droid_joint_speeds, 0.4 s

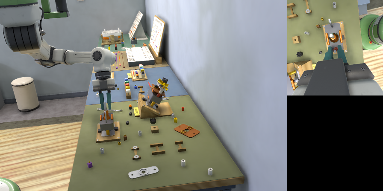R joints -101 66 106 125 -83 -81 64, 580 69 104, 0 -41 -91, -100 0 0, 19. Torso joints 434. Base. Camera 658 -991 608, 8 91 -40, 99 -11 -6

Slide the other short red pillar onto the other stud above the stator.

[0.24, 0.25, -0.43, 0.09, -0.37, -0.16, -0.22, 0.80, -0.001, 0.000, 0.000, 0.000]
